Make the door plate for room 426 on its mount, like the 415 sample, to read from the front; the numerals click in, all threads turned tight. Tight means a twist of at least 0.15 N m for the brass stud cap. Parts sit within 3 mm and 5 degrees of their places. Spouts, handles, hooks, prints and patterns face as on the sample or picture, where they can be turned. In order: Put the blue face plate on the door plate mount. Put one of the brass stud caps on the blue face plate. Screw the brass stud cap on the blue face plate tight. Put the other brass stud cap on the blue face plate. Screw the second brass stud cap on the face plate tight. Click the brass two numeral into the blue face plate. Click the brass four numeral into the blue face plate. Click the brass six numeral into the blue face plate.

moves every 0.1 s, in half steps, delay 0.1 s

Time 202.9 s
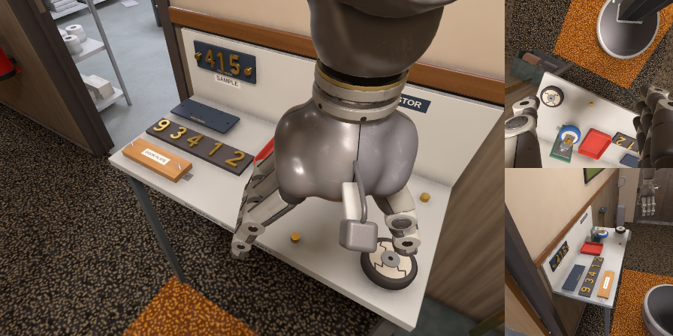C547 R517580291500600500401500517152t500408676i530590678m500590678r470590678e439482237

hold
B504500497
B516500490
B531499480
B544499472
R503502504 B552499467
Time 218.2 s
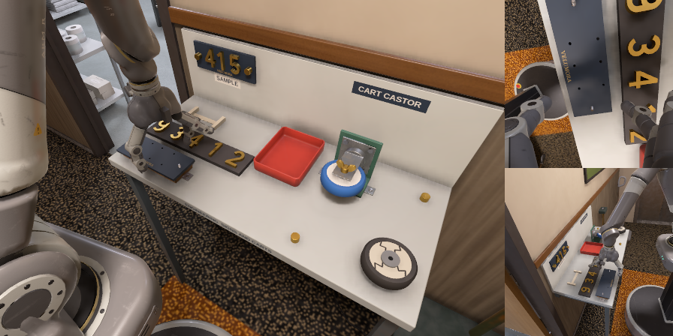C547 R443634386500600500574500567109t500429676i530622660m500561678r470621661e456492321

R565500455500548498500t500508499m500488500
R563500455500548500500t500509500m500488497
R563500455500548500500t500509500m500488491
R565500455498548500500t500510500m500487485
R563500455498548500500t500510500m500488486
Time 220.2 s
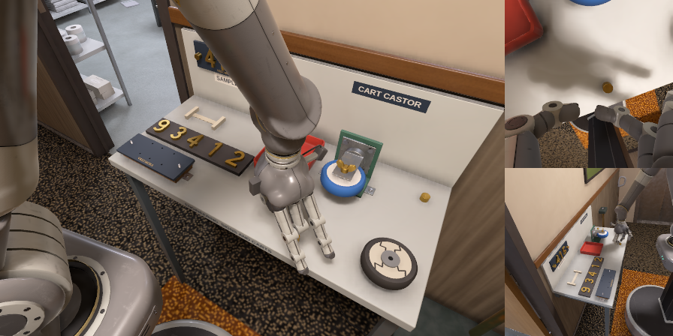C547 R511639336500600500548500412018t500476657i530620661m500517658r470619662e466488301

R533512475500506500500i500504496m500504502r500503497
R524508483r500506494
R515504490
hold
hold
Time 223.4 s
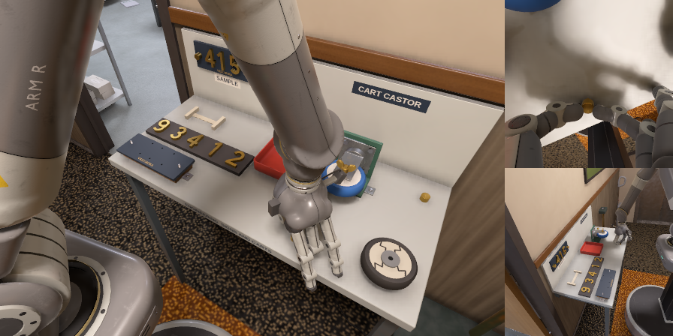C547 R518648331500600500544500410012t500480658i530604672m500515660r470602673e477494303

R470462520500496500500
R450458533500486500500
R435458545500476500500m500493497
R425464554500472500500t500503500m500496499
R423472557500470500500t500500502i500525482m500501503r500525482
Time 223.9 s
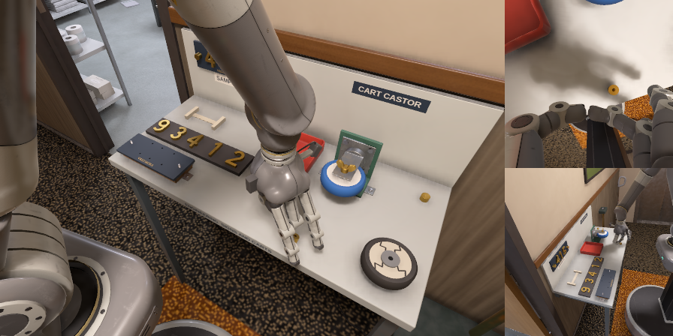C547 R506637340501600500555500417001t500484655i530599675m500508657r470600675e465488301

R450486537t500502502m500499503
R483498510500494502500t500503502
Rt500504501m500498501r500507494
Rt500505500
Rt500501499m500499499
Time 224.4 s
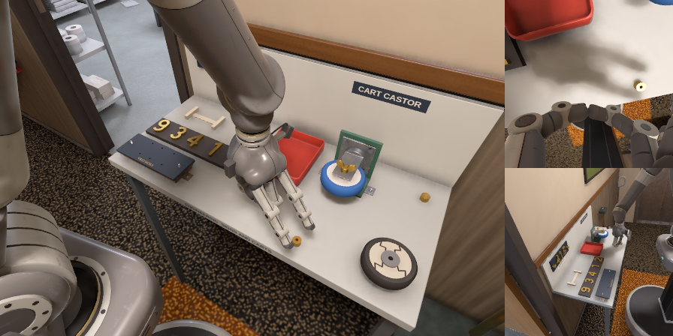C547 R498635346500600500564500424000t500487658i530624658m500508660r470624657e459486302

R502500498t500500499m500498498
R507502493502504498500t500495499m500503499
R515504488503510492500t500489501m500512500
R522506481508520483500t500487500m500516500
R525506476511526476500
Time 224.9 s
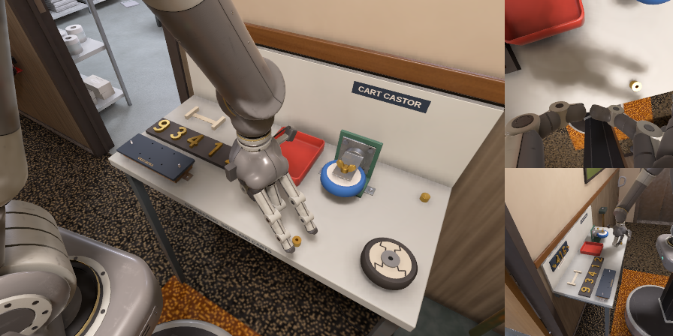C547 R500636345505600502560498420009t500481658i530624657m500514660r470625657e459486301

R519504479507524479500
R513504488504518485500t500497500
R511504492502514488500
R513504488502514488500
R511502488504514487500
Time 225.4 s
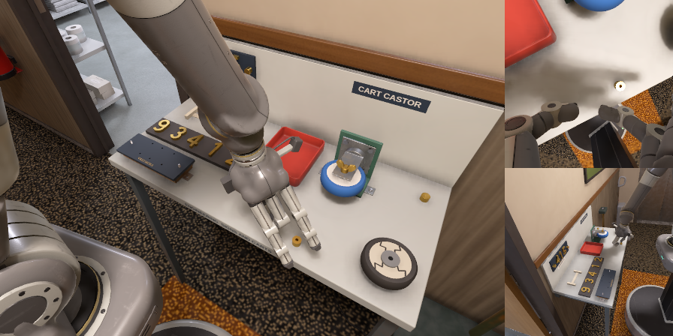C547 R505637340521598505543495410027t500473658i530624657m500524660r470625657e453485302

R511504490504514485500
R511504490502514486500
R511504490500514488500e475504528
R511504490501512490500e476506529
R511504492501512490500e467508539
